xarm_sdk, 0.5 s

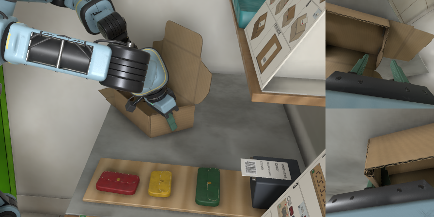R 577 -115 26, 44 7 -89, -19 98 -2, 9. L 533 112 94, 41 7 -91, -19 98 -1, 64. Base. Camera 78 -1292 694, 33 84 -43, 94 -35 4
right.set_servo_cartesian([577.3, -115.0, 25.9, -178.6, 26.6, -168.2])
right.set_gripper_position(70)
left.set_servo_cartesian([532.9, 112.5, 94.0, -179.6, 24.7, -169.1])
left.set_gripper_position(491)
base.move(0.0, 0.0, 0.0)

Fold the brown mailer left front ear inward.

right.set_servo_cartesian([578.4, -121.6, 18.7, -179.8, 28.0, -168.9])
right.set_gripper_position(50)
left.set_servo_cartesian([540.6, 113.1, 37.7, -179.5, 24.5, -169.0])
left.set_gripper_position(155)
